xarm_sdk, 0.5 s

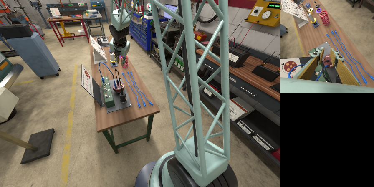R 890 43 1127, 52 -2 -85, -55 -78 -31, 30. Camera 55 180 1585, 65 -25 -72, -36 -93 0
arm.set_servo_cartesian([889.9, 43.1, 1126.8, -159.9, -24.5, -43.9])
arm.set_gripper_position(144)

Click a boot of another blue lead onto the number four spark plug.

arm.set_servo_cartesian([978.9, -17.4, 1046.8, -159.0, -33.1, -34.8])
